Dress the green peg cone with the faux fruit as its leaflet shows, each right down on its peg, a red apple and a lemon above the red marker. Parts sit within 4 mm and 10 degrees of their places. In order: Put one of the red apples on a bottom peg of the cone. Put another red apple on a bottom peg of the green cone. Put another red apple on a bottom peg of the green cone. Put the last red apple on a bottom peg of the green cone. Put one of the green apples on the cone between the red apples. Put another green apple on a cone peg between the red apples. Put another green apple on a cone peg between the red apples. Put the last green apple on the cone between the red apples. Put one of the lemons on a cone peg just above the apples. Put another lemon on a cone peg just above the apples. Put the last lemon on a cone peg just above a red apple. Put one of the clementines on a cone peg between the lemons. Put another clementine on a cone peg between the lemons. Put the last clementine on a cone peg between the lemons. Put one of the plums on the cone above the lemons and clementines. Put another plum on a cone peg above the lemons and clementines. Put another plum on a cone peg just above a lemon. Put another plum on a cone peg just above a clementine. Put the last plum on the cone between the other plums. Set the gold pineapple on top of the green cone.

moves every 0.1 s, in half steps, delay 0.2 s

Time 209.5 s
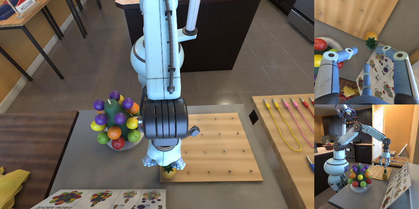C553 R499621290497600503488503401052t500466646i530517647m470517647e499521366

hold
hold
R500518500t500489501i509505500m491505500
R501538502
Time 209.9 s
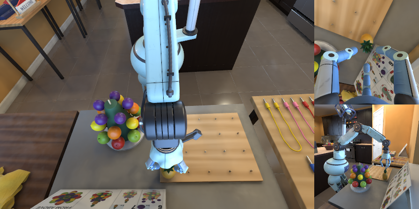C553 R500623288500600500487500401052t500466646i530517647m470517647e499521366

R503556501
R502566499
R500572500
R498574501
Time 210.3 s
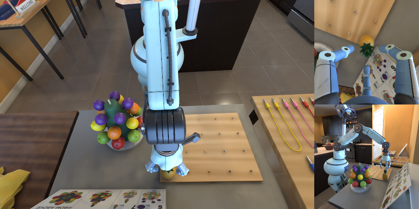C553 R501632288500600500487500401071t500456647i538521647m462522647e500526362

R500558500
R500540500500500500500
R500522500
R500506500
